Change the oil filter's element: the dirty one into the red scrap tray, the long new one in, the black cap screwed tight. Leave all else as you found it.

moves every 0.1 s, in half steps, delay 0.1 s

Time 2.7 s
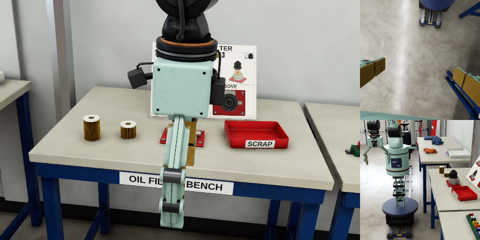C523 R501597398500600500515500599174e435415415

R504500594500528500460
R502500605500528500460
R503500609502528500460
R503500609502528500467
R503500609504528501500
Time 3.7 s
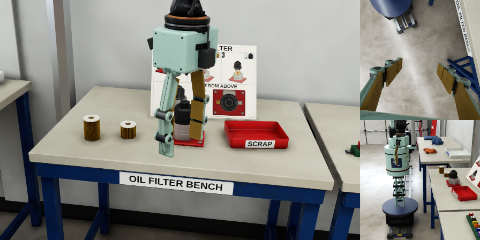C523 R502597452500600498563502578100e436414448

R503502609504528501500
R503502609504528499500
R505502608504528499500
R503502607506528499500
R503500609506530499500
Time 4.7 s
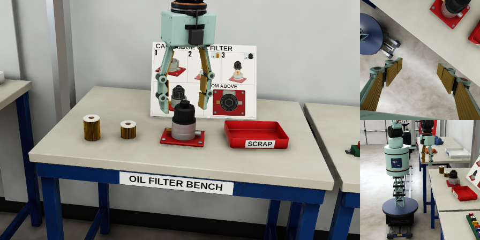C523 R503598509500600498594501533100e436421480

R505504608504532499500
R503504607504532499500
R503506609504532499500
R503506607506532499500
R503508609506534499500
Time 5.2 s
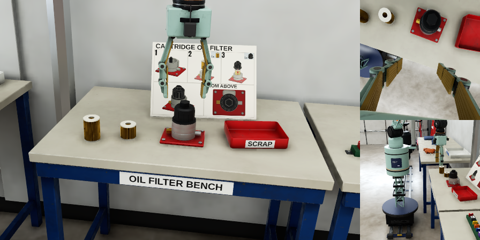C523 R504599537500600498600500504100e436427496

R503506607504534499500
R505508606504534499500
R504512596504536499500
R503514584504536499500
R502516564504532499500
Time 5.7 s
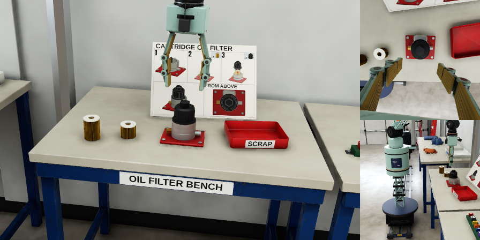C523 R505601563500600498596500471100e437436511

R503518543504524499500
R501512520504514499500
hold
hold
hold
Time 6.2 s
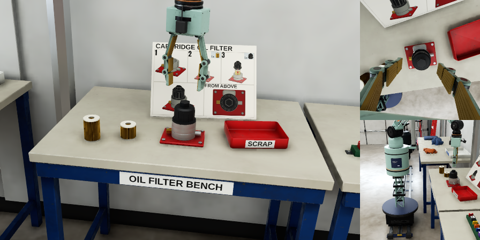C523 R505603569500600499592500460100e437439515

R503520495502504500500
R506540490502512500500
R505564488500518500500
R504574491500524500500
R502574493500524500500
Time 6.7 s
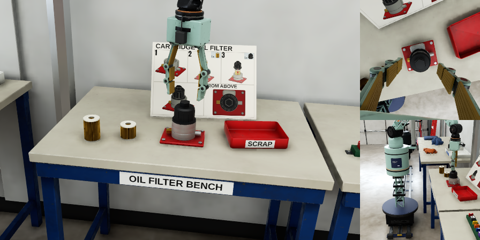C523 R506615567500600500586500449100e442445517

R501568498501524498500
R500552500501520498500
R500538500501514498500
R500520500
R500506498500502500500
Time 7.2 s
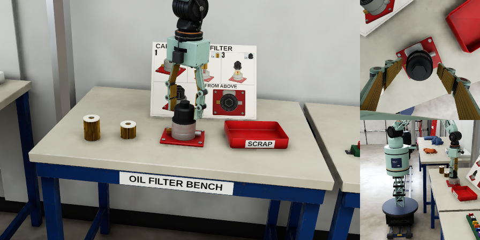C523 R506628566500600500577500437100e447452520

hold
R500500500
hold
hold
hold
R498500500
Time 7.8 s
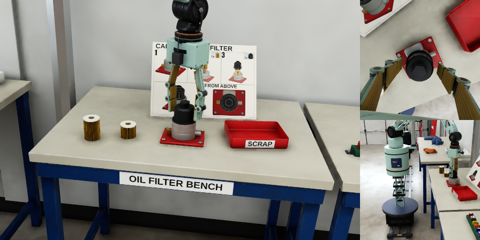C523 R506628566500600500577500436100e447452520

hold
hold
hold
R500500500500500500460
R500500500500500500460
R500500500500500500460
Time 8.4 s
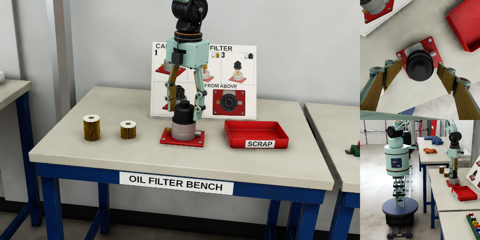C523 R506628566500600500577500436092e447452520

R500500500500500500466
hold
hold
R502500500500496500500
R502500501500488500500
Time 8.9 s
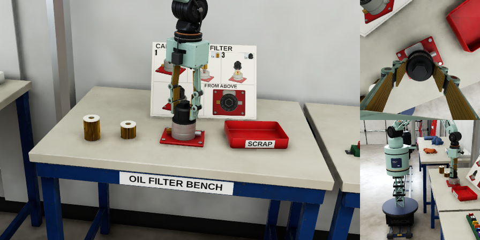C523 R506628566500600500578500437069e447452520

R502500501500474500500
R502500501500460500500
R502500501502444500500
R502500501502428500500
R502500501500418500500
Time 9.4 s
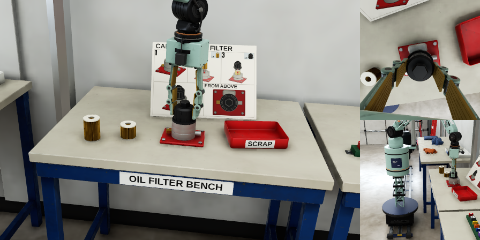C523 R506628566500600500596500472069e447452520

R502500501500416500500
R500500502500416500500
R500500502502418500500
R500500502500418500500
R500500500500418498500
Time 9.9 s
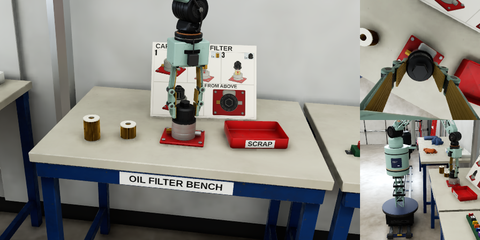C523 R506628566500600500589500546069e447452520

R500500500500418498500
R500500500500418500500
R500500500500418500500
R500500500500418500500
R500500500500418500500
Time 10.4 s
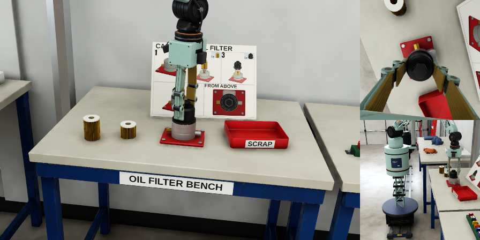C523 R506628567500600500526500597069e447452520

R500500500500418500500
R500500500500418500500
R500500500500418500500
R500500500500418500500
R500500500500418500500
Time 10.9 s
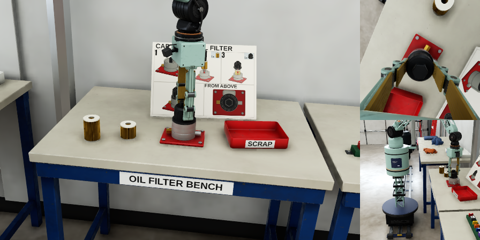C523 R506627567500600500459500591069e447452520

R500500498500420500500
R500500498500418500500
R500500498500418500500
R500500498500418500500
R500500498500420500500
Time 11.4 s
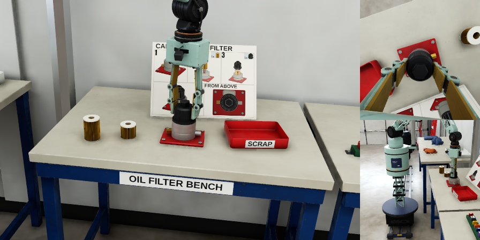C523 R506627567500600500408500538069e447452520

R500500498500418500500
R500500498500418500500
R501500498500418500500
R501500498500418498500
R501500498498418499500
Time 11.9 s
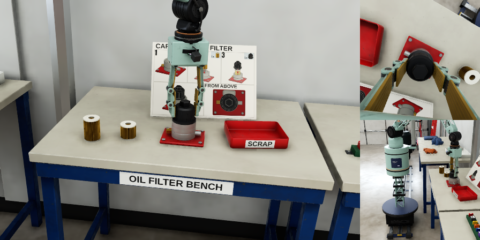C523 R506627567500600501407500464069e447451520

R501500498498418499500
R501500498500420498500
R502500500500418500500
R502500500500418500500
R502500500500418498500
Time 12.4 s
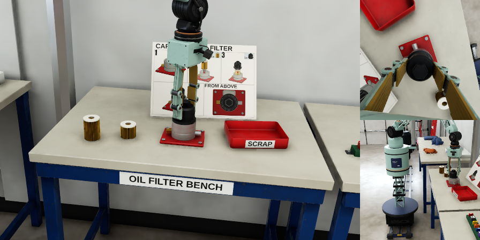C523 R506627567500600500456500410069e447451520

R502500500500418498500
R502500500500418500500
R502500500500418500500
R502500500500418500500
R502500500501434498500
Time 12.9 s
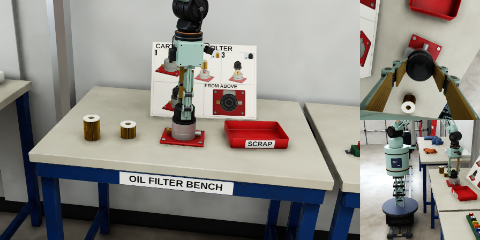C523 R506627567500600500530500405069e447451520

R502500500500466498500
hold
R502500501500500500500
hold
hold
R500500500500500500500
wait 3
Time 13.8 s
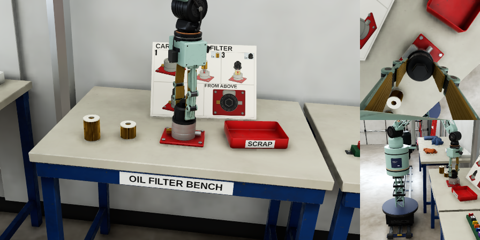C523 R505627567500600500544500410069e447451520

R500500500500500500514
hold
hold
hold
R500500500500510500500
R500500500500540500500
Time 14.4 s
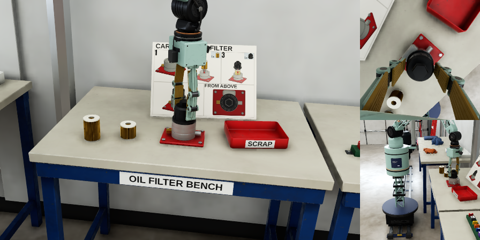C523 R505627567500600500542500409083e446451520

R500500500500566500500
R500500500500580500500
R500500500500582500500
R500500500500582500500
R500500500500582500500
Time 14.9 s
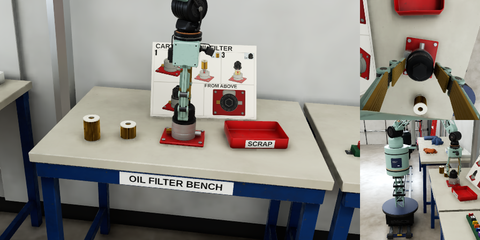C523 R506627567500600500475500403083e446451520

R500500500500582500500
R500500500500582500500
R500500500500582500500
R500500500500582500500
R500500500500582500500
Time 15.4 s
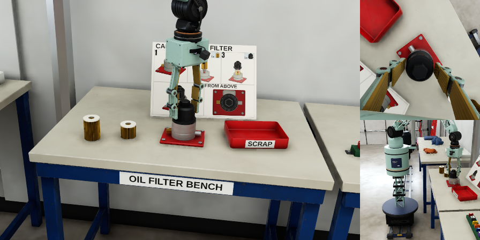C523 R506627567500600500415500447083e446451520

R500500500500580500500
R500500500500580500500
R500500500500582500500
R500500500500582500500
R500500500500582500500
